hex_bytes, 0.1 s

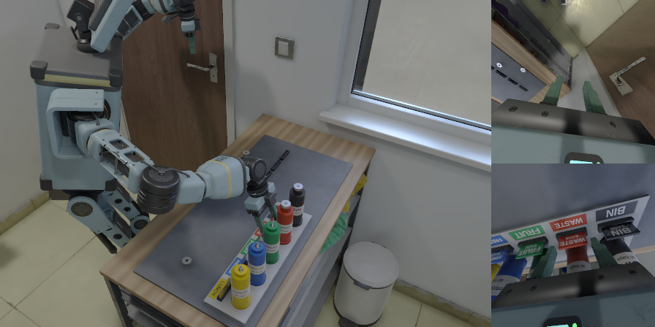R 75 960 860, 28 95 -17, 51 0 86, 65. L -213 667 1538, 8 100 1, -7 0 100, 39. Base. Camera 1025, 0 64 77, 100 0 0

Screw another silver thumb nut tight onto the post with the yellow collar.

82E85079380D82886B67F800800800800800800A54800800800
